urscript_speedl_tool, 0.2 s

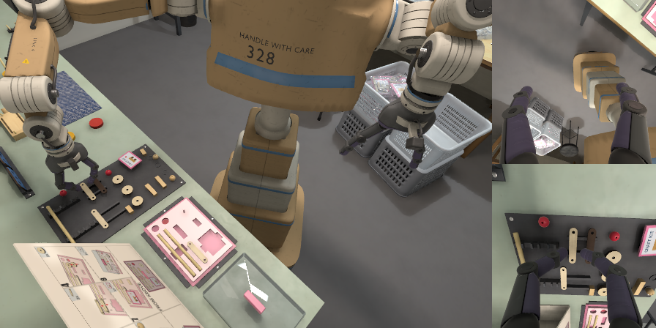R -393 709 453, 0 100 -1, 70 0 72, 18, tips 0 -18 146, 0 17 147. L 322 467 397, 0 100 0, -98 0 18, 126, tips 0 75 146, 0 -74 147. Base. Camera 757, 6 79 61, 100 -8 0

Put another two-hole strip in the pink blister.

speedl(in_tool([-0.018, 0.000, 0.000, 0.00, 0.00, 0.00]), a=5) # right
rq_move(217) # right
set_thumb([0.000, 0.000, 0.000]) # right
set_index([0.000, 0.000, 0.000]) # right
speedl(in_tool([0.000, 0.000, 0.000, 0.00, 0.00, 0.00]), a=5) # left
rq_move(0) # left
set_thumb([0.000, 0.000, 0.000]) # left
set_index([0.000, 0.000, 0.000]) # left
set_base([0.000, 0.000, 0.00])
